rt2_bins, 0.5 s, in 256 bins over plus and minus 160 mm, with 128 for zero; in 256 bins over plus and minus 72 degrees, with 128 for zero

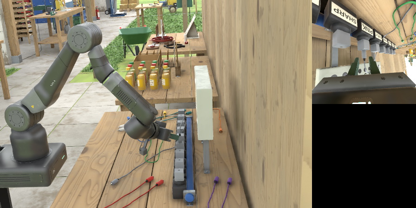R 655 49 142, 56 67 -48, -77 64 -1, 28. Base. Camera 742 -1509 794, -9 95 -31, 100 7 -7

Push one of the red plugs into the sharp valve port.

0 107 103 130 88 103 163 190 128 128 128
